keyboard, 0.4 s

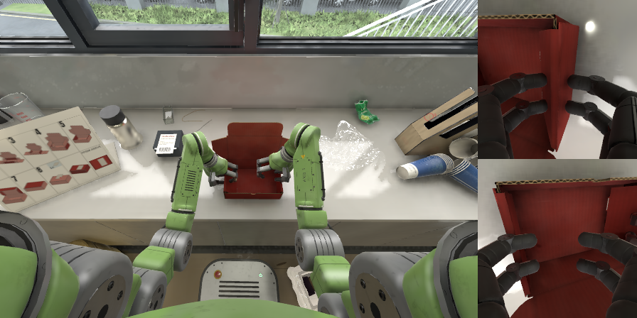R 121 667 369, -31 95 1, -95 -32 3, 45, tips 18 -30 130, 18 31 130, -18 31 131, -18 -31 131. L -47 704 371, 37 93 0, -93 37 1, 21, tips 18 18 130, 18 -19 131, -18 -19 131, -18 18 130. Base. Head 1 56. Camera 749, 0 83 56, 100 0 0

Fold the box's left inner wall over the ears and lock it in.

R> z2 L> f27 j16 z2 thumb 1 -3 0 index 0 -2 0 middle 0 -1 0 ring 0 -2 0
